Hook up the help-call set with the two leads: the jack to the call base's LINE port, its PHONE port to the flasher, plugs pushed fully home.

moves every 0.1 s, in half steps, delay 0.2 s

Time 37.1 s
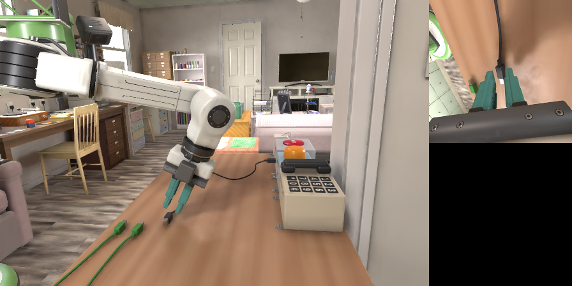C514 R474572395457590509589543486018e417496385

R497512500
R494506500
R489504502
R486504502
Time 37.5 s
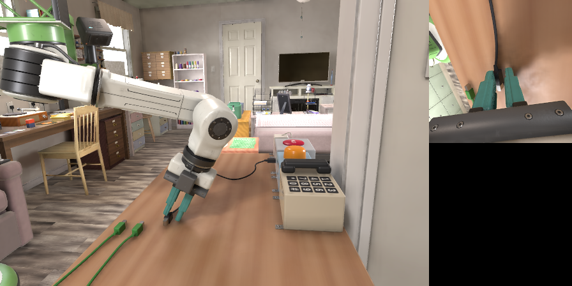C514 R474575395457590510589544486018e417497385

R484504504
R484504504499500499500
R489504502489496491500
R493504501479492484500
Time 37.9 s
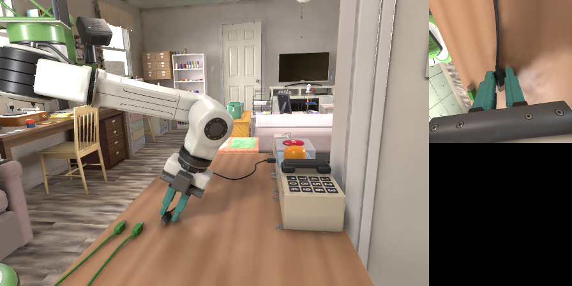C514 R471575395457590510588544485019e414496384

R494502500474492481500
R494500500472492479500
R496500501472492479500
R496500501472494479500
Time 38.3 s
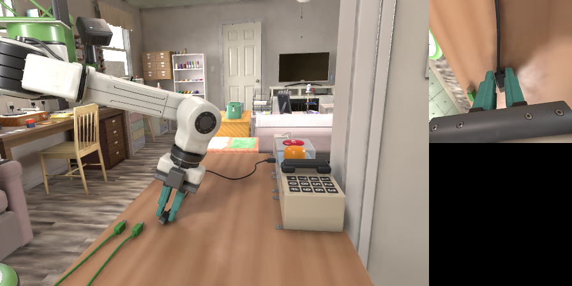C514 R470576395467594494593532484018e409492382

R496502501471496481500e485482495
R496500501471496481500
R497500503471496481500
R497502503474498481500e497492500
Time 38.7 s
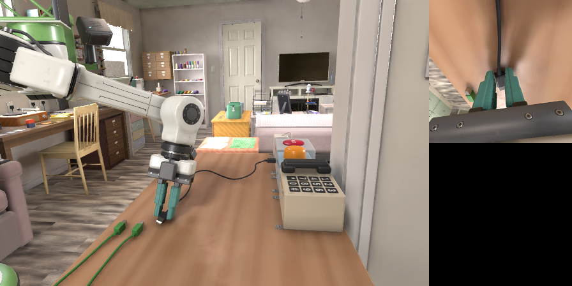C514 R469576396484594470598512484018e405489381

R499500501483500488500
R500498500493500496500
hold
R500500500500500500491
